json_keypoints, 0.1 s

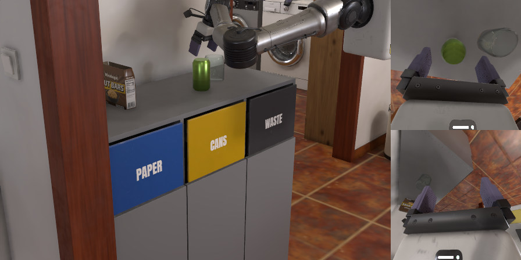R 515 65 1200, -2 11 -99, -53 -84 -8, 94. L 447 482 1055, 36 10 -93, 25 -97 0, 94. Base. Camera -1095 1583 1444, 77 -53 -35, -57 -82 -1
{"right": {"points": [518.0, 52.2, 1319.1, 545.4, 113.1, 1204.3, 484.6, 17.0, 1195.5]}, "left": {"points": [403.3, 469.8, 1166.5, 461.0, 426.4, 1055.0, 432.4, 536.7, 1055.5]}, "base": [0.0, 0.0, 0.000]}

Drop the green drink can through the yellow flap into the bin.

{"right": {"points": [518.0, 52.2, 1319.2, 545.5, 113.0, 1204.3, 484.7, 17.0, 1195.5]}, "left": {"points": [406.3, 476.9, 1143.5, 458.8, 438.4, 1032.1, 442.2, 532.0, 1032.4]}, "base": [0.0, 0.1, 0.000]}
